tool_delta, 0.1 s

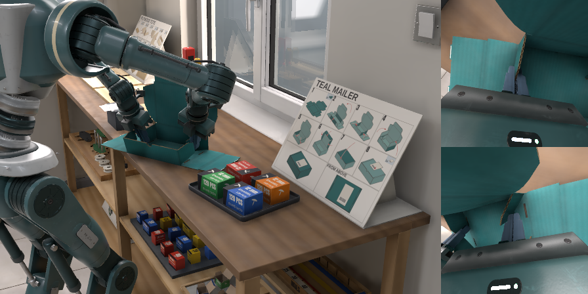R -88 633 1673, -9 89 44, 79 33 -51, 0. L -262 651 1770, 26 90 34, 81 -1 -59, 3. Base. Camera 669, 0 36 93, 100 1 0

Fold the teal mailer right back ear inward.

R497538485498489501505 L493500507499498501501 B500500500
